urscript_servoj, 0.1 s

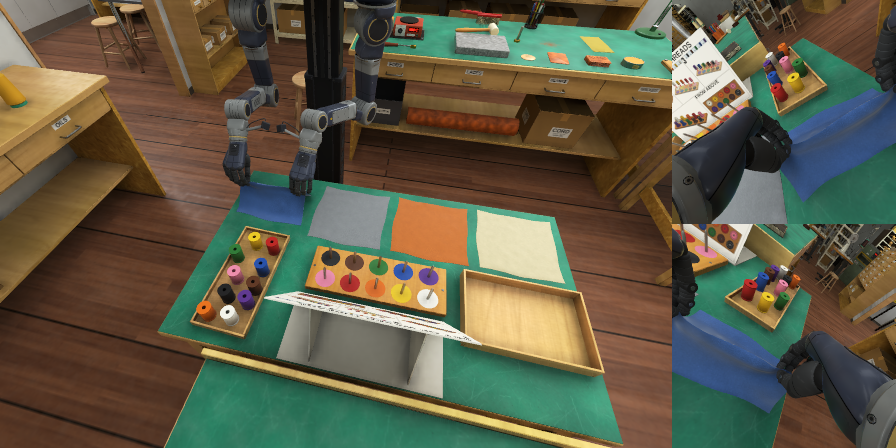R joints 6 -1 -12 106 2 -66 7, 456 -142 90, 3 12 -99, 100 1 3, 0, tips 15 46 121, 20 58 125, 4 56 124, -12 53 121, -28 55 110. L joints -63 5 38 101 -14 -67 27, 456 42 89, 3 -12 -99, -100 -1 -3, 0, tips 15 -48 121, 21 -58 125, 3 -55 124, -12 -52 121, -28 -54 109. Torso joints 674. Base. Camera 1177 351 836, -62 -15 -77, -23 97 0
servoj([0.1031, -0.0254, -0.2088, 1.8572, 0.0331, -1.1479, 0.1273]) # right
rq_move(255) # right
set_thumb([0.015, 0.046, 0.121]) # right
set_index([0.020, 0.058, 0.125]) # right
set_middle([0.004, 0.056, 0.124]) # right
set_ring([-0.012, 0.053, 0.121]) # right
set_little([-0.028, 0.055, 0.110]) # right
servoj([-1.0973, 0.0868, 0.6686, 1.7632, -0.2414, -1.1699, 0.4782]) # left
rq_move(255) # left
set_thumb([0.015, -0.048, 0.121]) # left
set_index([0.021, -0.058, 0.125]) # left
set_middle([0.003, -0.055, 0.124]) # left
set_ring([-0.012, -0.052, 0.121]) # left
set_little([-0.028, -0.054, 0.109]) # left
set_torso([0.674])
set_base([0.000, 0.000, 0.0000])

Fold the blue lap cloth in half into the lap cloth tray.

servoj([0.0991, 0.0058, -0.2108, 1.9075, 0.0344, -1.2307, 0.1375]) # right
set_thumb([0.019, 0.068, 0.108]) # right
set_index([0.020, 0.042, 0.117]) # right
set_middle([0.004, 0.049, 0.121]) # right
set_ring([-0.012, 0.054, 0.121]) # right
set_little([-0.028, 0.056, 0.110]) # right
servoj([-1.0833, 0.1212, 0.6653, 1.8149, -0.2460, -1.2447, 0.4410]) # left
set_thumb([0.019, -0.070, 0.108]) # left
set_index([0.020, -0.039, 0.117]) # left
set_middle([0.004, -0.048, 0.121]) # left
set_ring([-0.012, -0.053, 0.121]) # left
set_base([0.000, 0.000, -0.0001])
